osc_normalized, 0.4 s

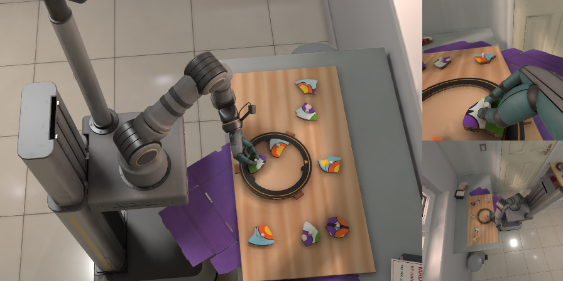R 386 43 819, 67 -34 -66, -46 -89 -1, 2, tips 13 28 104, 13 49 106, 6 37 59. Base. Camera 247 -712 2503, 0 44 -90, 100 -7 -3

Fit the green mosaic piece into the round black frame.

[0.007, -0.005, -0.027, -0.050, 0.026, 0.040, 1.00, 0.000, 0.000, 0.000, 0.000, 0.000, 0.000, 0.000, 0.000, 0.000, 0.000, 0.000, 0.000]
